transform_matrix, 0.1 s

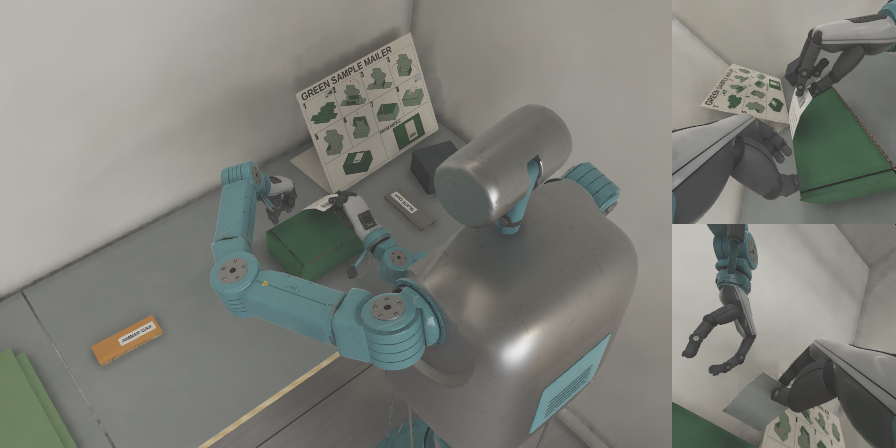R 516 -13 993, 91 -1 -42, 41 -12 90, 0, tips 15 40 124, 17 51 125, 6 44 64. L 578 96 975, 0 0 -100, -34 94 0, 30, tips 15 -25 124, 21 -69 125, 4 -69 126. Base. Camera -342 675 2181, 51 -41 -75, -62 -78 1
right matrix: 0.062 0.415 0.908 0.516 0.993 -0.121 -0.013 -0.013 0.105 0.902 -0.419 0.993; gripper: 0.000; thumb: 0.015 0.040 0.124; index: 0.017 0.051 0.125; middle: 0.006 0.044 0.064
left matrix: -0.941 -0.338 0.002 0.578 -0.338 0.941 0.003 0.096 -0.003 0.002 -1.000 0.975; gripper: 0.030; thumb: 0.015 -0.025 0.124; index: 0.021 -0.069 0.125; middle: 0.004 -0.069 0.126
base: 0.000 0.000 0.000

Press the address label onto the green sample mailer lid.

right matrix: 0.062 0.421 0.905 0.517 0.993 -0.120 -0.012 -0.012 0.104 0.899 -0.426 0.984; thumb: 0.016 0.046 0.122; index: 0.017 0.045 0.123
left matrix: -0.941 -0.338 0.002 0.576 -0.338 0.941 0.003 0.079 -0.003 0.002 -1.000 0.968; thumb: 0.015 -0.024 0.124
